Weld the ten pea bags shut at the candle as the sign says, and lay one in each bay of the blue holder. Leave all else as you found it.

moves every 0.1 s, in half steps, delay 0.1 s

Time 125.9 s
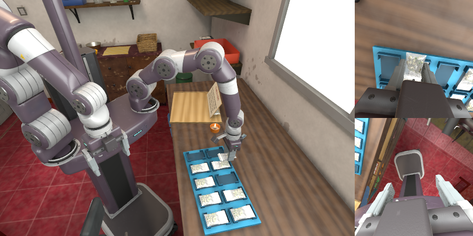C538 R450622348500600500432500427094e399521365 L558688406500600500517500401038e530567416

L485500403498498500500
L486506417
L489510441
L493512461
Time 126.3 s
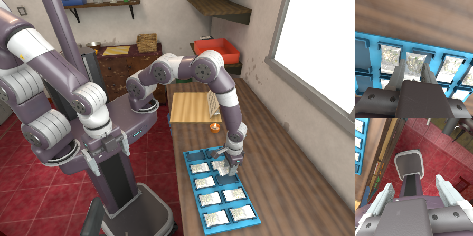C538 R450622348500600500432500427094e399521365 L555689387500600500517500402038e526569403

L496506482
L499500494500498498500
hold
L498498500500500500500
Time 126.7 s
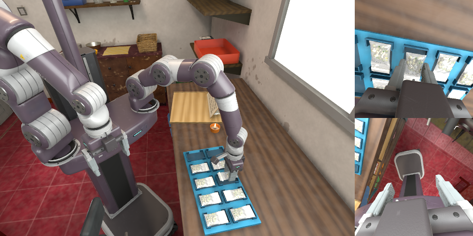C538 R450622348500600500432500427094e399521365 L555691383500600500518500402038e526572399

hold
hold
L498514502
L500528504
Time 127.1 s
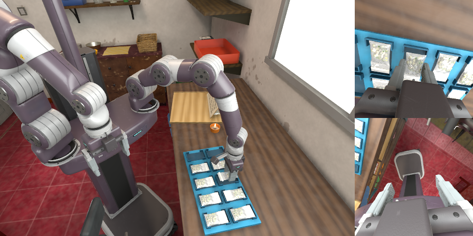C538 R450622348500600500432500427094e399521365 L555691383500600500518500402038e526572399

L500530504
L500522500500500500520
L496512500
hold
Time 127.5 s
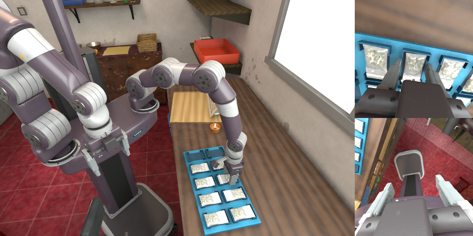C538 R450622348500600500432500427094e399521365 L555697383499600500518500402058e527577399

hold
L500496500
L500482500
L498462500
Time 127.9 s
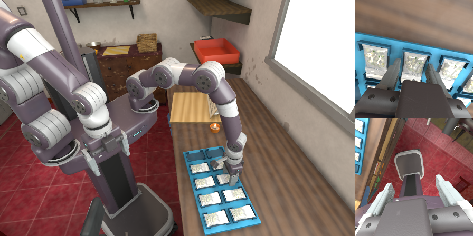C538 R450622348500600500432500427094e399521365 L555697383499600500518500402058e527577399

L496444502500498498500
L497430506500496500494
L496414515500494500500
L493404525500492500500
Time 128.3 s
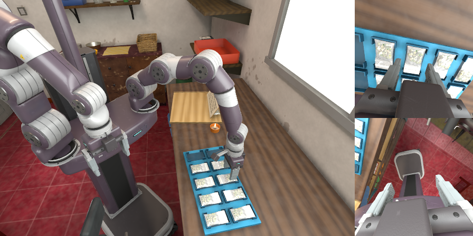C538 R450622348500600500432500427094e399521365 L555684384500600499520499402052e525568400

L487410548500490500500
L484426570502486502500
L480456589502484502500
L478482603502480502500
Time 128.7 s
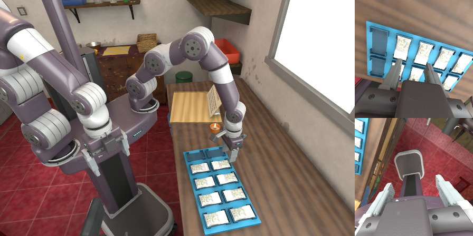C538 R450622348500600500432500427094e399521365 L553668395501600500528499404052e518553409

L477498609500480502500
L477500611500478500500e505482564
L475500610502478500500e503486564
L477498609502480500500e500490566
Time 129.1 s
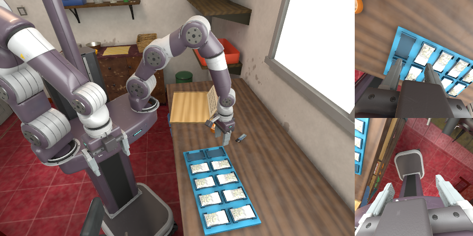C538 R450622348500600500432500427094e400521365 L548667417500600499542499409052e518547422

L475500612502480502500e496494571
L475498610502480502500e494494569
L477500599502480500500e493498563
L481498583502484500500e492498553
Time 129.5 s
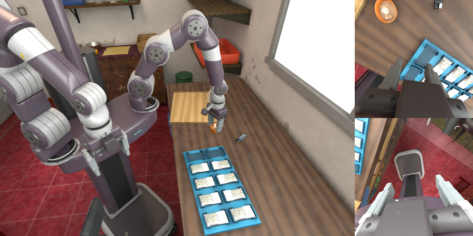C538 R450622348500600500432500427094e400520365 L544667439500600499554499416052e517545436

L485498564502488500500e495500541
L489500544502492500500e497502529
L493500523e500502514
Le498502504
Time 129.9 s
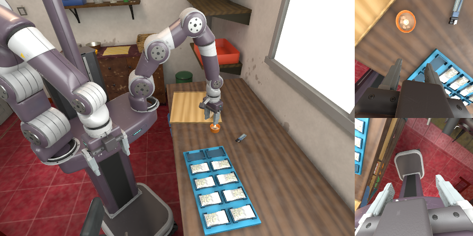C538 R450622348500600500432500427094e400520365 L541667451500600499561499421052e516545446

hold
L498498500
hold
B496502496
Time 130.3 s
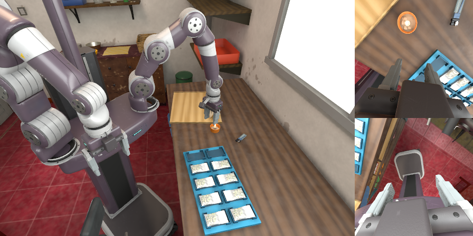C538 R450622348500600500432500427094e400520365 L541667452500600500561500421052e515545446

B490506490
B482511483
B474516476
B467520469
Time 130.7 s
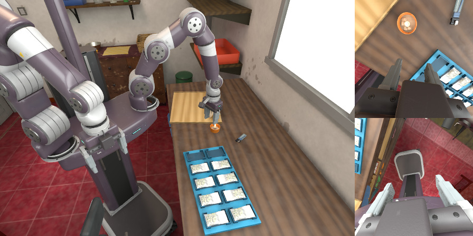C538 R446623352500600500430500429094e397520369 L541667453500600500558500419052e515545448

B461524463
B457527458
B451532452
B447534448
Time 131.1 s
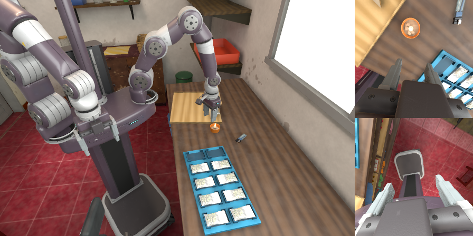C538 R435622369500600500422500437094e389520390 L540667458500600500549500413052e514545456

B443537445
B441539442
B440540441
B439540439
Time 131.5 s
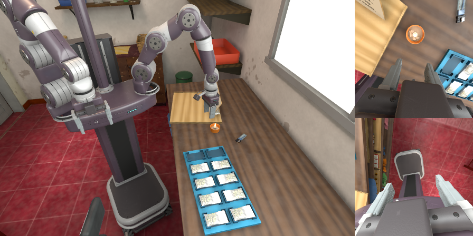C538 R422622395500600500413500451094e380520422 L540667466500600500534500406052e514545467

B440539440
B441538442
B441538443
B445536447
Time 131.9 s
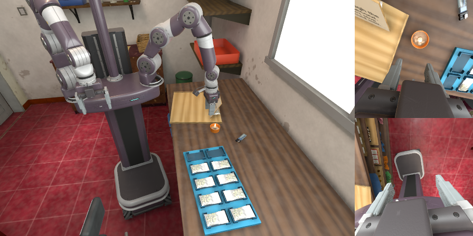C538 R413622424500600500406500467094e376520458 L542667473500600500517500401052e516545479

B450533451
B455529456
B458526459
B464522465
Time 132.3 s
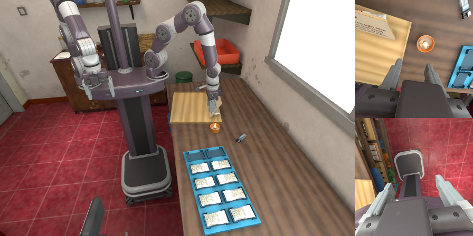C538 R410622449500600499402500480094e378520489 L545667480500600500503500400052e520545489

B471518472
B479513480
B486508487
B493504493
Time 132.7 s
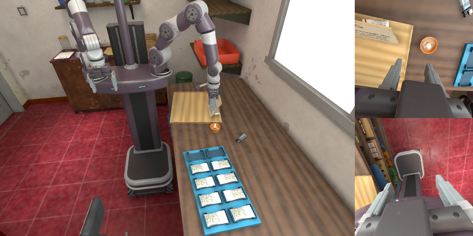C538 R409622463500600499401500488094e381520506 L546667483500600500495500400052e522545495

hold
hold
hold
hold
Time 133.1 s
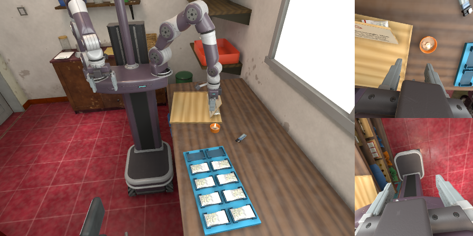C538 R409622463500600500401500489094e382520509 L546667483500600500494500400052e522545496

hold
hold
hold
hold
L506498517
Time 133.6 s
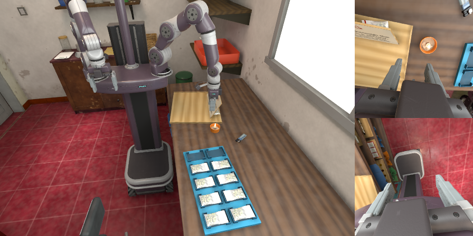C538 R409622463500600500401500488094e382520509 L546667483500600500495500400052e523545496

L517498538
L527498557
L532496571
L538496582
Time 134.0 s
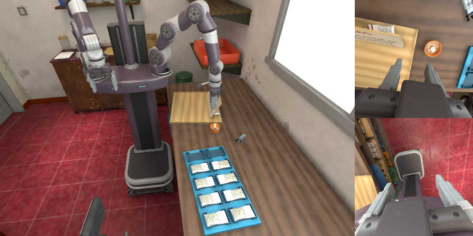C538 R409622463500600500401500488094e382520509 L549667490500600500495500400052e525545500

L542496588
L545498591
L543496590
L543496590
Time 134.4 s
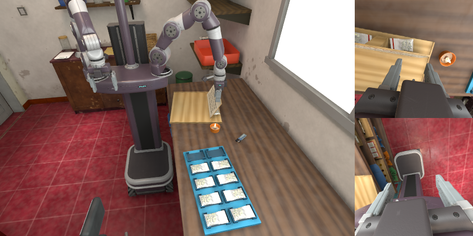C538 R409622463500600500401500489094e382520509 L558667507500600499494499400052e530546512

L542496588
L538498580
L532500569
L524500552
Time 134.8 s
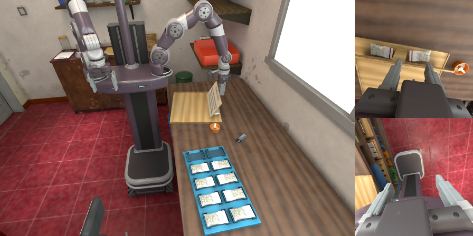C538 R409622463500600500401500489094e382520509 L567666525500600499495499400052e533548524

L516500536
L508500517
L503498506
hold
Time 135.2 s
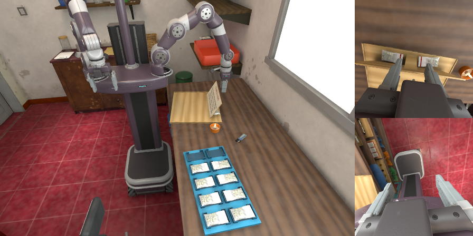C538 R409622463500600500401500489094e382520509 L571667533500600499495499400052e534550529

hold
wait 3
L498500498
hold
L498498498
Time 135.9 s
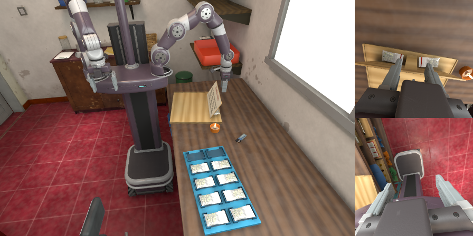C538 R409622463500600500401500488094e382520509 L571667533500600500495500400052e534550529

hold
hold
L498520500
L498544500500500502500
L498566500501500508500
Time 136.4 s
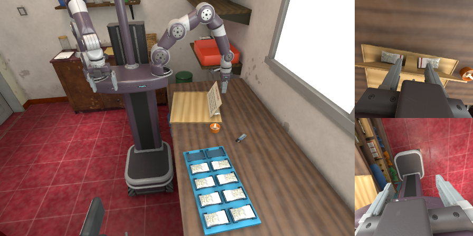C538 R409622463500600500401500488094e382520509 L571670533500600500495500400052e535551529

L498574500502498516500
L490572501501498524500
L482558502501500528500
L472546501501500530500
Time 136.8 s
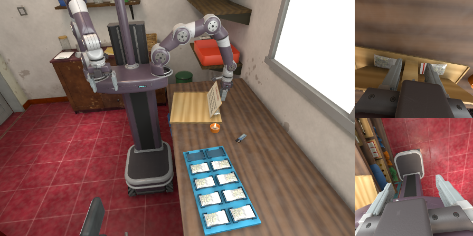C538 R409622463500600500401500488094e382520509 L570685533486599500495500400052e544565529

L468536500502500532500
L470522499501500530500
L472512501501500526500
L476506501500500520500
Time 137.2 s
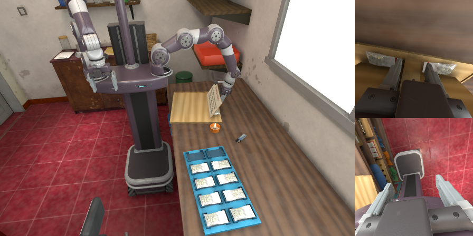C538 R409622463500600500401500489094e382520509 L564692533464593501495500400052e549577529

L480504500500500516500
hold
hold
L498498500
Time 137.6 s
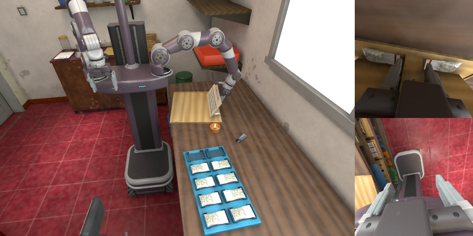C538 R409622463500600500401500489094e382520509 L561693534455590501495499400052e551582529

L498498500500500500488
hold
hold
hold
L498504500502500498500
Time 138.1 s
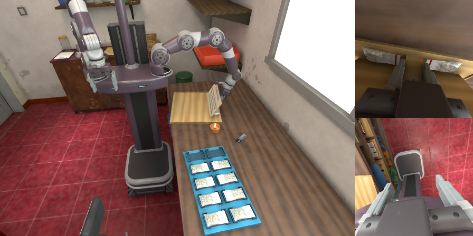C538 R409622463500600500401500488094e382520509 L561693534455589501495499400040e551582529

L498512498502500496500
L496518498499500494500
L496522498499500492500
L494518501499500494500
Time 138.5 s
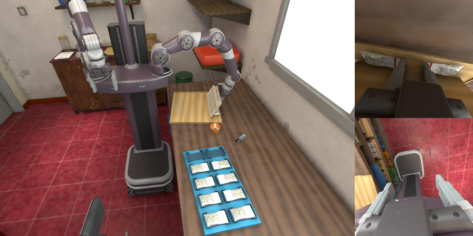C538 R409622463500600500401500488094e382520509 L562695534458591502495500400040e551583529

hold
L496502500500500498530
hold
L498498500
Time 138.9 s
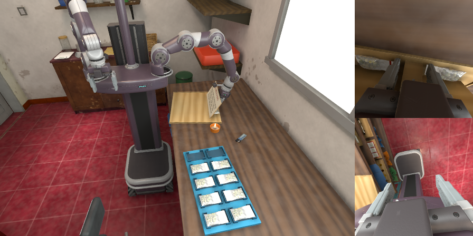C538 R409622463500600500401500489094e382520509 L561697534460592502495500400070e551583529

L498498498500500500500
L502496500500500498500
L508490499499500494500
L516484498501500488500
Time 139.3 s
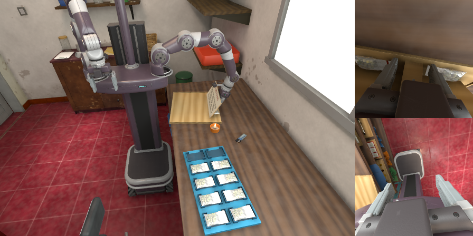C538 R409622463500600500401500488094e382520509 L561697534461592502495500400070e551583529

L526478499500500480500
L528472497499500478500
L525468493498500480500
L519476492498500486500
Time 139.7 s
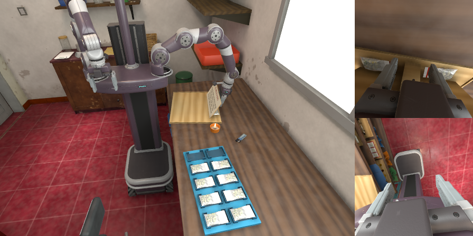C538 R409622463500600500401500489094e382520509 L567692533474596501495500400070e549577529

L509488495
L500496498500500498500
L498498500
hold
